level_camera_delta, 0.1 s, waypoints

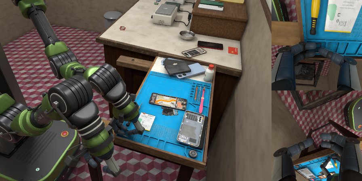R -83 539 311, 1 100 0, -77 0 64, 17, tips 0 -18 129, 12 16 130, -12 17 130. L -21 611 486, 0 100 0, 93 0 -38, 6, tips 0 13 129, 12 -10 130, -12 -11 130. Camera 621, 1 64 77, 100 -2 0

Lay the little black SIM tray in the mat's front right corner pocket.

R500500500500500500501t500500500i500500500m500500500 L500508500500500500494t500497498i500502499m500503499
